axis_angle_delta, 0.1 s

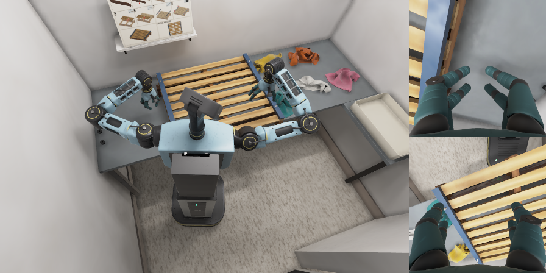R 362 -349 315, 0 0 -100, 0 100 0, 112, tips 19 -66 131, 19 66 131, -19 66 131, -19 -66 131. L 395 297 172, -3 1 -100, -65 76 3, 25, tips 18 20 130, 19 -20 130, -19 -21 130, -19 21 130. Base. Camera -395 -27 1245, 47 -1 -88, 2 -100 2

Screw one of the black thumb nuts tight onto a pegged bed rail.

right position: 0.0 0.0 0.0; rotation: -0.74 0.67 -0.04 0.1; index: 0.0 0.0 0.0
left position: -1.1 6.5 -2.3; rotation: 0.11 -0.01 0.99 13.1; gripper: 2.8; thumb: 0.0 0.1 0.1; index: 0.0 -0.2 0.1; middle: 0.0 -0.1 0.1; ring: 0.0 0.1 0.1
base: 0.0 0.0 0.0
